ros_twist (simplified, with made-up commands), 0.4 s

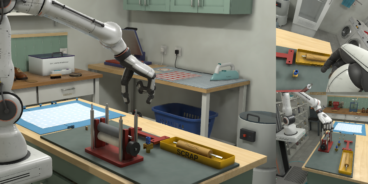R 573 -122 272, 1 10 -99, 88 -46 -4, 43, tips 21 22 176, 21 111 178, 9 62 105, -14 57 94, -30 55 84. Base. Camera -561 -1324 660, 67 71 -21, 73 -68 1

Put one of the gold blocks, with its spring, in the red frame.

twist: {linear: {x: 0.062, y: 0.026, z: -0.030}, angular: {x: -0.21, y: 0.16, z: -0.68}}
gripper: {position: 0.043}
thumb: {thumb_x: 0.000, thumb_y: 0.000, thumb_z: 0.000}
index: {index_x: 0.000, index_y: 0.000, index_z: 0.000}
middle: {middle_x: 0.000, middle_y: 0.000, middle_z: 0.000}
ring: {ring_x: 0.000, ring_y: 0.000, ring_z: 0.000}
little: {little_x: 0.000, little_y: 0.000, little_z: 0.000}
cmd_vel: {linear: {x: 0.000, y: 0.000}, angular: {z: 0.000}}
